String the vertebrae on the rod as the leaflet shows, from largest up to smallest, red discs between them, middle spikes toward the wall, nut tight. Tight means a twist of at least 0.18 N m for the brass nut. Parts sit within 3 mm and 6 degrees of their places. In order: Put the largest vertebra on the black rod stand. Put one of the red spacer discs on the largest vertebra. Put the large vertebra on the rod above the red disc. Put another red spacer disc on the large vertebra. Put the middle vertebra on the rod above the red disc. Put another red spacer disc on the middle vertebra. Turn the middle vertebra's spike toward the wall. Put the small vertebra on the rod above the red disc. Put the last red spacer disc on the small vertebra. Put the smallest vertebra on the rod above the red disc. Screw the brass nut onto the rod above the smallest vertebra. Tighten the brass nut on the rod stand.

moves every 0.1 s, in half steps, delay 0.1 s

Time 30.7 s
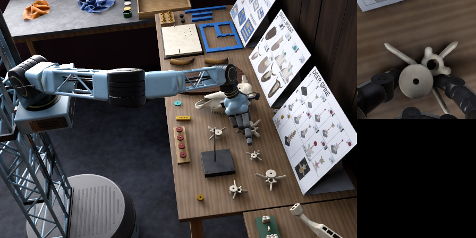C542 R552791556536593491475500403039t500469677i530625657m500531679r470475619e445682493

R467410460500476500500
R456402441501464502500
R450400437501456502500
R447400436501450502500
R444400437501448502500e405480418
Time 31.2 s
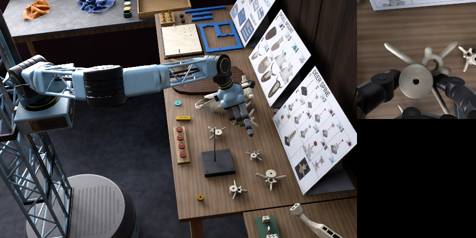C542 R542766545537593501502500400039t500469677i530625657m500531679r470475619e425668475

R443400436501444502500e408496420
R441406432501442502500e410508424
R439420422501442502500
R434434411501446502500
R434454400501450502500
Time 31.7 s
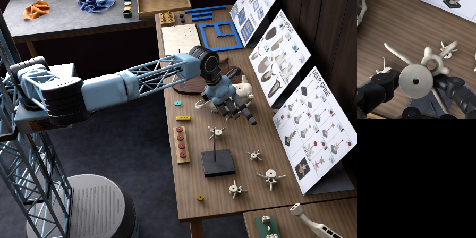C542 R529744529534593516545499411039t500469677i530625657m500531679r470475619e406668460

R434472396502454504500
R440488404502464504500
R451496419503474501500
R465504446501484502500
R479510468501492502500
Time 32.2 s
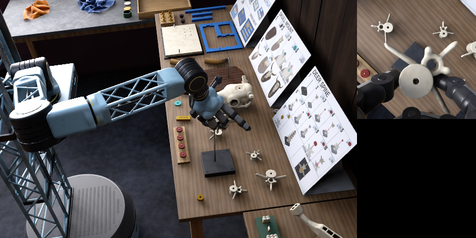C542 R513737505526593527573500432039t500469677i530625657m500531679r470475619e386677447

R493510488
hold
hold
R500500500498500501500
hold
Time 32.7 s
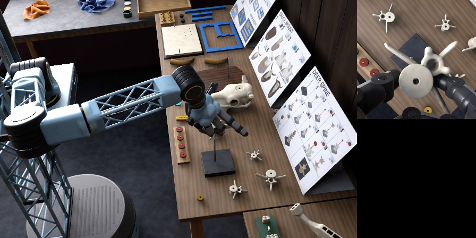C542 R510738501524593529576500434039t500469677i530625657m500531679r470475619e384679445

R502500504
R504498509500498500500
R506498513
R506498513
R505500511500498500500
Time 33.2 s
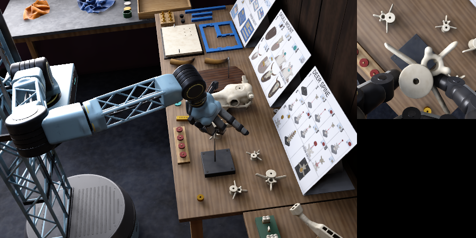C542 R511738502524593528576500435039t500469677i530625657m500531679r470475619e385679445

R505500511
R505500511
R504500509500498500500
R504500509
R505500511
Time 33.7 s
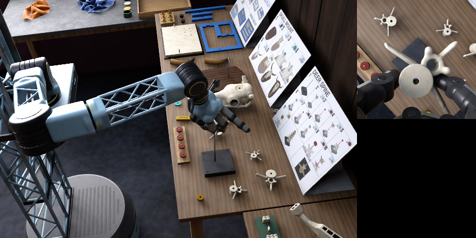C542 R512738505523593529577500436039t500469677i530625657m500531679r470475619e387679446

R505500511
R505502511
R504504509
R503506507
R500506504
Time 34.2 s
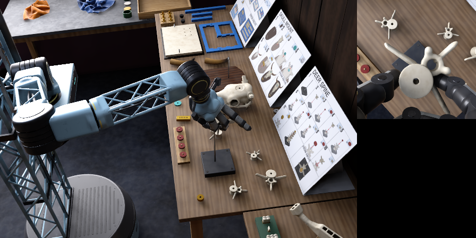C542 R514739507523593529577500437039t500469677i530625657m500531679r470475619e389679447

R498506501
R499506498
R500506500
R500506500
R500506500
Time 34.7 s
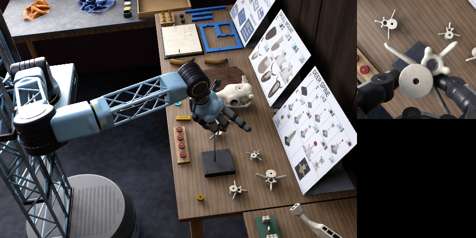C542 R514741508523593529577500437039t500469677i530625657m500531679r470475619e389680447

R500508500
R500508500
R500506500
hold
hold
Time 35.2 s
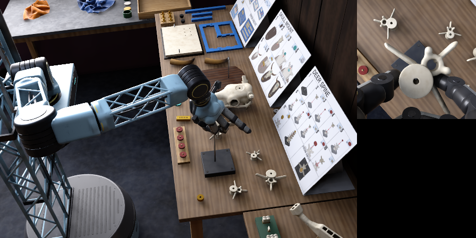C542 R514743508523593529577500437039t500469677i530625657m500531679r470475619e389681447

hold
R500508500
R500524500503500497500
R498540501509500491500
R497546497515500489500
R497548497518500486500
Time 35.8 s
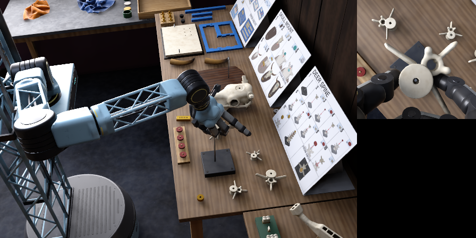C542 R514747508526592531577500437039t500469677i530625657m500531679r470475619e388685445

R498548496518500486500
R497548499520500485500
R497550499520500485500t500501499m500496499
R499550498518500486500t500501498m500495498
R499548498512500488500t500502498m500493497
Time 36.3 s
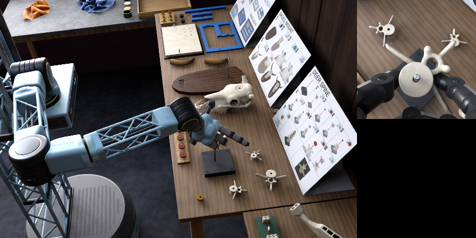C542 R513760507536582545577500437039t500469676i530625657m500531679r470475619e379704439

R500548500508500492500t500504498m500490497
R498546501505500496500t500506498m500489496
R498546501t500507499m500487497
R498546501
R500546500
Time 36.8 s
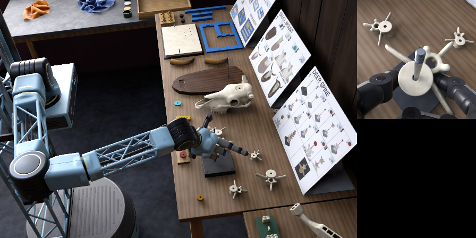C542 R513773507541576550578500437039t500468675i530625657m500531678r470475619e375719438

R500546500
R500544500
R498542501t500502501m500497500
R498536501t500504501m500495500
R500528500t500505500m500493499
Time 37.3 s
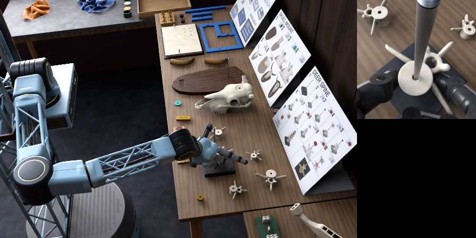C542 R513784507541576550578500437040t500468676i530625657m500531679r470475619e375725438

R500516500500500500500t500506500m500490498
R500506500t500507499m500488497
Rt500508498m500486496
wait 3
R500502500
R500500500
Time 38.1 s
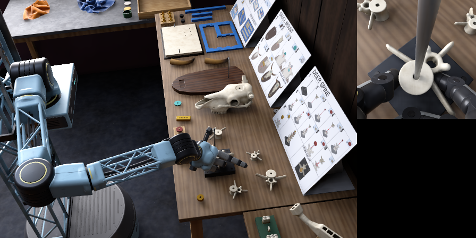C542 R513787507541576551578501437039t500469677i530625657m500531679r470475619e375726438

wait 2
Rt500484499m500510500
Rt500481499m500512500
Rt500481498m500513500
Rt500481498m500507500
Rt500498500m500499500
Rt500508501m500496500
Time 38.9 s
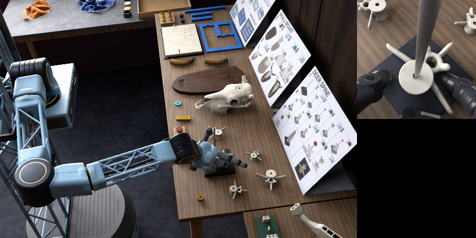C542 R513787507541576550578500437069t500450675i530625657m500542679r470475619e375726438

Rt500513501
hold
Rt500506500m500499499
Rt500504500
hold
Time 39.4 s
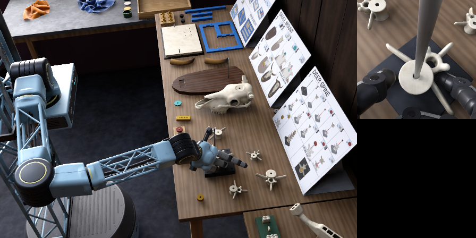C542 R513787507541576550578500437056t500459676i530625657m500538678r470475619e375726438

hold
R498498496
R496492495
R496472495
R490454498
R458446494496492502500
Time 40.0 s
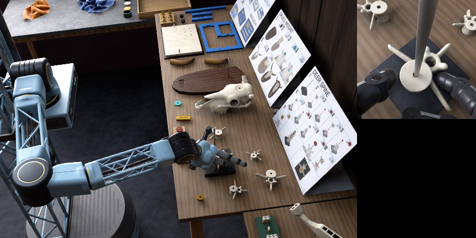C542 R512782506541576550578500437054t500461676i530625657m500538678r470475619e373723438

R420452492495482502500
R393462490491472504500
R381478493489462505500
R377492509487454506500
R386500529485450505500
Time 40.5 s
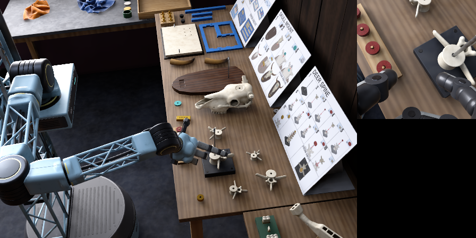C542 R489774505529581552589497455054t500461676i530625657m500538678r470475619e361717435

R427508567484450503500
R473516602484454503500
R513522608488462503500
R528520593492470501500
R527520562496484500500
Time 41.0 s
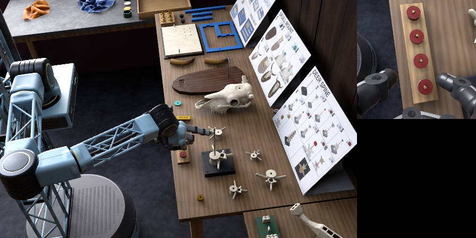C542 R478777525509587548600495492054t500461676i530625657m500538678r470475619e368713436

R519522538498492501500
R509514516
R502506505
hold
hold
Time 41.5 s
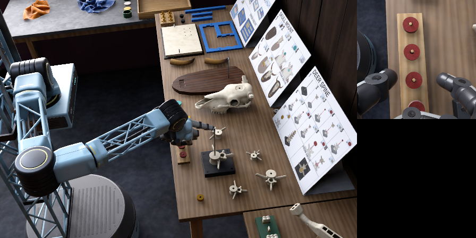C542 R481781532505588547600495498054t500461676i530625657m500538678r470475619e379713439

R500516496499502498500
R499530492499504498500
R497536493499506498500e485526496
R496534495
R497528499
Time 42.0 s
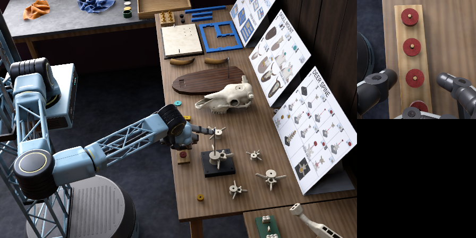C542 R481787531508588547600494495054t500461676i530625657m500538678r470475619e377718438

R500520500500500500500
R500512500
hold
hold
hold
Rt500514500m500490501
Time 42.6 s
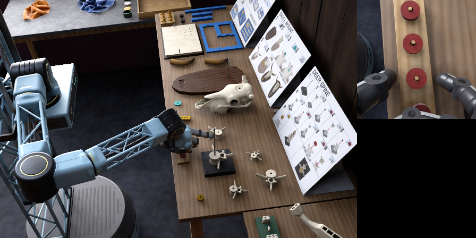C542 R481790530508588547600494495054t500461676i530625657m500538678r470475619e377719438

hold
Rm500490501
Rt500510499m500488499
Rt500511498m500491499
Rt500512498m500487498
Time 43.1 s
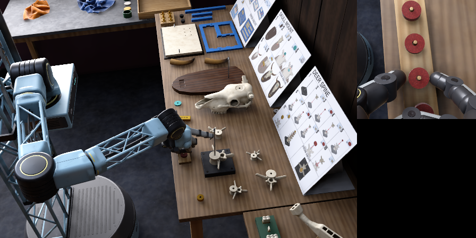C542 R481790530508588547600494494031t500474676i530625657m500529679r470475619e377719438

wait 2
Rt500502499
Rt500499499
Rt500496499
hold
Rt500490500m500504498
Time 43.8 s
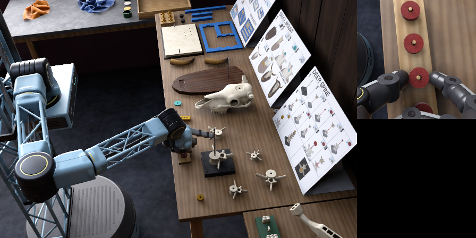C542 R481790530508588547600494494027t500477675i530625657m500526680r470475619e377719438

Rt500486500m500507498
Rt500482500m500507498
Rt500483500m500504499
Rt500499501m500499500
Rt500507501m500497500
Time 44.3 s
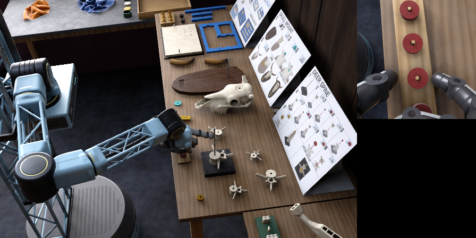C542 R481790530508588547600494494048t500460675i530625657m500532678r470475619e377719438

Rt500510501
Rt500508500
hold
hold
hold
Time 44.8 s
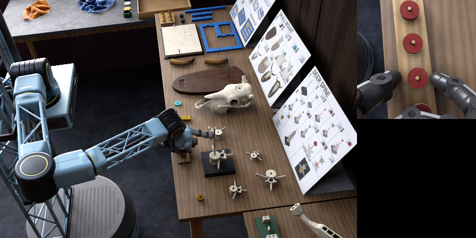C542 R481790530508588547600494495037t500468676i530625657m500529678r470475619e377719438

R502498499t500502500
R502494499t500503500
Rt500503500
Rt500501500
Rt500499500
hold
Rt500505500m500492500
Rt500505500
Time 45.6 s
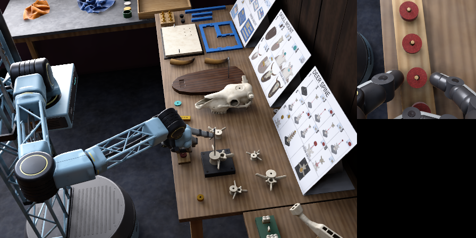C542 R481790530508588547600494495035t500470676i530625657m500529678r470475619e377719438

hold
hold
Rt500502500m500497500
Rt500503500m500495500
Rt500504500m500493500
Rt500504499m500492499
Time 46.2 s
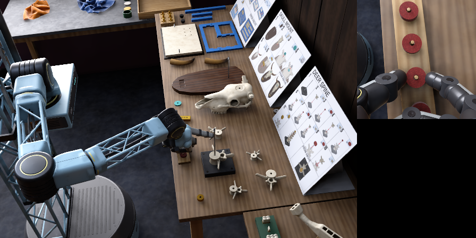C542 R481789530508588547600494494024t500475676i530625657m500522679r470475619e377719438

Rt500505499m500491499
Rt500505498m500491497
Rt500505497m500491496
Rm500492496
Rt500505497m500493496
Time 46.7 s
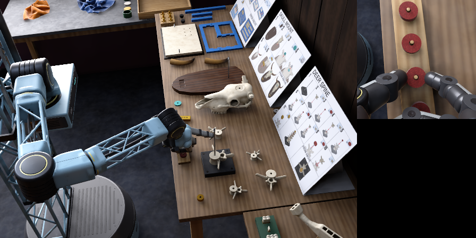C542 R481789530508588547600494494022t500475676i530625657m500521679r470475619e377719438

R500500500m500493496
R500490500
R500478500t500504499m500492497
R502462499500504500500t500504500m500491498
R507446497500508500500
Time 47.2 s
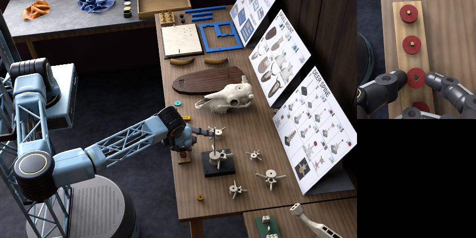C542 R481786530508588547600494493023t500475675i530625657m500521677r470475619e377716438

R519420489500518500500
R533398481500532500500
R546384471500546500500
R551384462500552500500
R554396443500556500500
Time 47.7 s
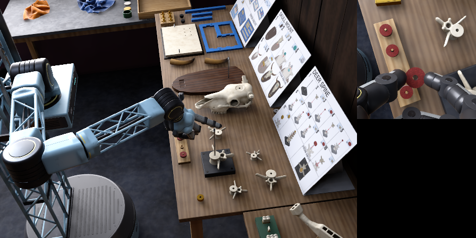C542 R489763525520588543595495468023t500474676i530625657m500520678r470475619e375703438

R556410425500556500500
R557426420502546499500
R555442427502534499500
R548464450499522498500
R538480472
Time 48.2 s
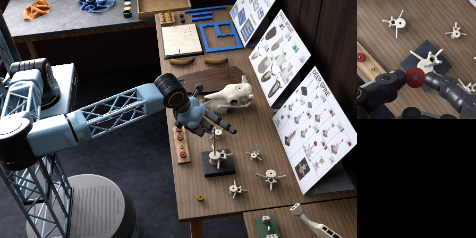C542 R504743507534588533575496433023t500474676i530625657m500520678r470475619e373685440

R521492488
R509498496
R500500500500502500500
hold
hold
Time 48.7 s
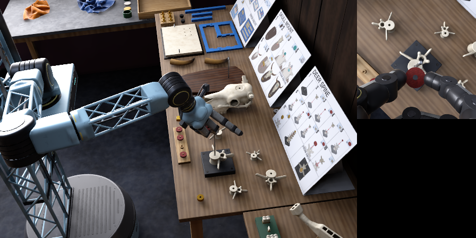C542 R508741505535588531572495431023t500474676i530625657m500520678r470475619e375683441

R500500500
R505500502499500498500
R509500505
R511500504500502500500
R511500504500502500500
R509500505
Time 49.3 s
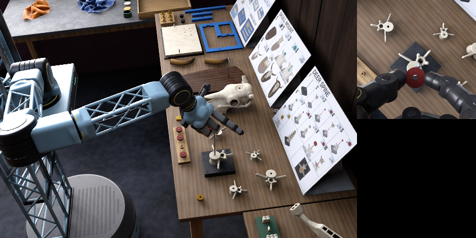C542 R509742505536588531572495431023t500474676i530625657m500520678r470475619e376683442

R510500507499502498500
R510500507
R510502507
R509502505500502500500
R509504505
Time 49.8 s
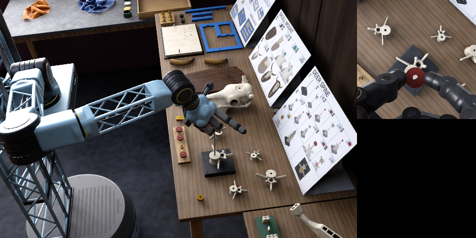C542 R512742506537588530571494430023t500474676i530625657m500520678r470475619e379683442

R508504503
R505506502
R503506501
R500506500
R500506500
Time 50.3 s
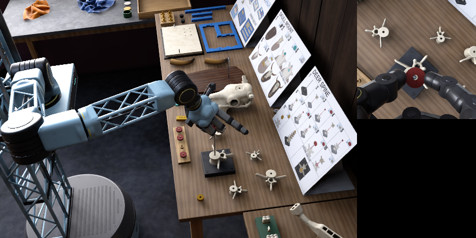C542 R513743507537588530571494429023t500474676i530625657m500520678r470475619e380683443

R500506500
R500506500
R500506500
R500508500
R500510500
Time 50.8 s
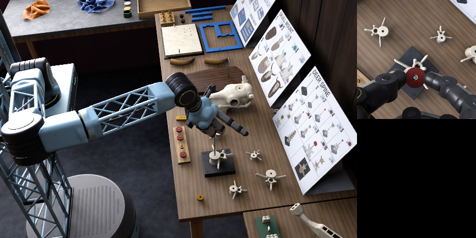C542 R513745507537588530571494429023t500474676i530625657m500520678r470475619e380684443

hold
hold
hold
R500510500
R500528500
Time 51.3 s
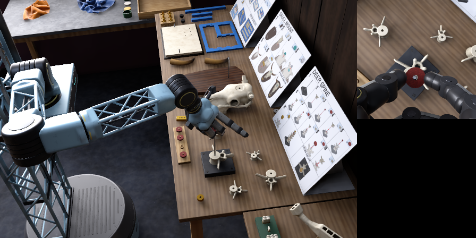C542 R513746507537588530571494429022t500474676i530625657m500520678r470475619e381685442

R500546500
R500560500
R501568502
R500568500
R500568500
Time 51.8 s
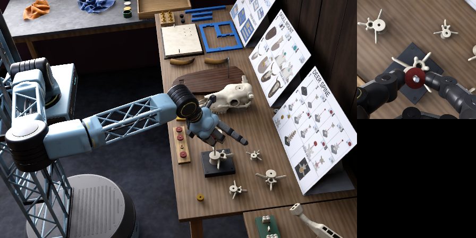C542 R513760507537588530571494429022t500474676i530625657m500520677r470475619e381692441

R500568500
R500560500
R500550500
R500538500
R500528500
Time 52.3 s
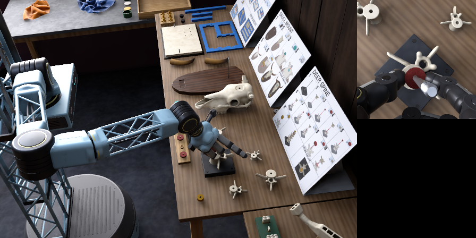C542 R513774507537588530571494430022t500474676i530625657m500520677r470475619e382698441

R500516500
hold
hold
hold
Rt500482499m500510499
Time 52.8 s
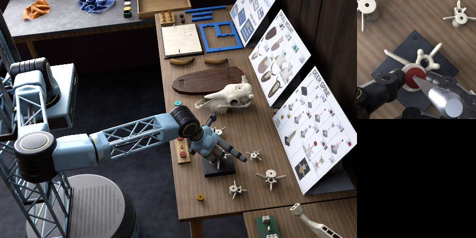C542 R513778507537588530571494429022t500474676i530625657m500520677r470475619e383700441

Rt500483499m500508499
Rt500484498m500507498
Rt500492499m500512500
Rt500501500m500513501
Rt500504501m500510502
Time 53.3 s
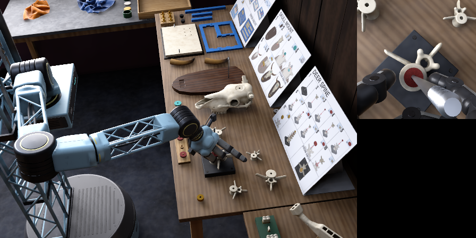C542 R513778507537588530571494429047t500458675i530625657m500528676r470475619e383700441

Rt500505501
hold
Rt500502500
hold
Rt500501500
hold
R500496500
R500478500
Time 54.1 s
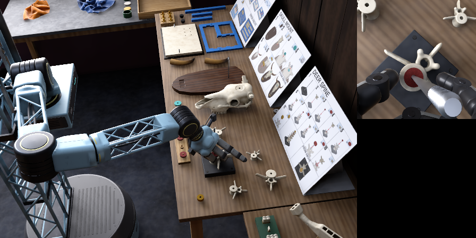C542 R513778507537588530571494429052t500463676i530625657m500538678r470475619e383700441

R498456495500502500500
R487442471500516500500
R483444442501534502500
R502468420502552504500
R535496417500566504500e507450512
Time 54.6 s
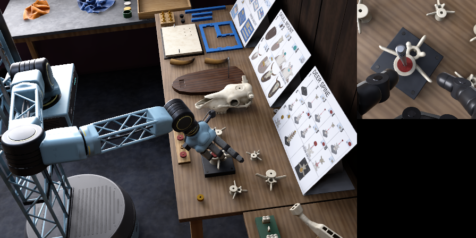C542 R512766496542588522554495416052t500463676i530625657m500538678r470475619e376689440

R560514432500572504500e543458523
R569516452499570503500
R573514472499570503500
R578516483499570503500
R583516496501570502500e606486556
